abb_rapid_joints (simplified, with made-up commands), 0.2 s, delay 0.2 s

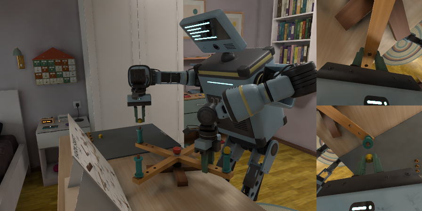R joints 117 24 -85 81 -88 98 -6, 563 -126 173, -1 -2 -100, 89 -45 0, 21. L joints 133 45 -125 106 -82 66 -20, 488 253 57, -1 0 -100, -97 -26 1, 32. Torso joints 429. Base. Camera 1079 838 482, -53 -82 -22, -84 55 -3
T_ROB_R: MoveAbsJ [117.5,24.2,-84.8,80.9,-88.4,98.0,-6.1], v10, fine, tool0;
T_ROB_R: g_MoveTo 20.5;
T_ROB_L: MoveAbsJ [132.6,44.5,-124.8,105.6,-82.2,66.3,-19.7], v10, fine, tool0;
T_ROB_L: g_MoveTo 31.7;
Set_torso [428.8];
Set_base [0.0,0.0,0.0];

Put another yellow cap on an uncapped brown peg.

T_ROB_R: MoveAbsJ [117.2,23.1,-85.4,80.0,-88.6,97.0,-5.9], v30, fine, tool0;
T_ROB_R: g_MoveTo 10.6;
T_ROB_L: MoveAbsJ [132.1,44.3,-124.4,104.3,-82.3,66.2,-23.1], v30, fine, tool0;
T_ROB_L: g_MoveTo 22.7;
Set_torso [429.9];
